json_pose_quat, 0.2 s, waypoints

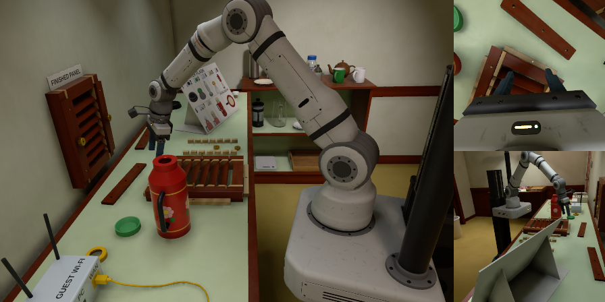R 673 -130 926, 23 7 -97, 73 -67 12, 66. Base. Camera 107 694 1401, 31 -84 -44, -94 -33 -3
{"arm": {"position": [0.673, -0.130, 0.926], "rotation": [0.015, 0.906, 0.406, 0.119], "gripper": 0.066}, "base": [0.000, 0.000, 0.000]}

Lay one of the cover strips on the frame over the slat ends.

{"arm": {"position": [0.696, -0.120, 0.926], "rotation": [0.021, 0.872, 0.479, 0.097]}}
